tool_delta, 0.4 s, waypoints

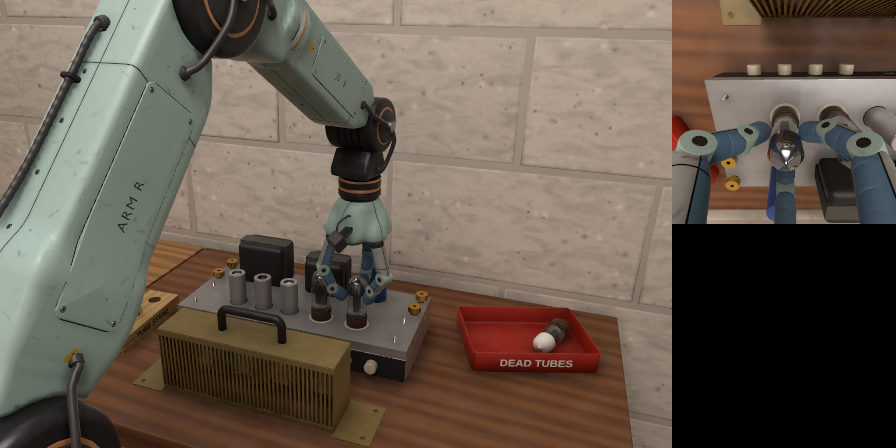R 34 412 778, 0 100 1, -63 0 77, 30, tips 0 -22 145, 20 12 146, -20 13 146. Base. Camera 1408, 0 37 93, 100 0 0

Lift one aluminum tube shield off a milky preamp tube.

R500500483500500500507t500496501i504501500m497500500 B500500500
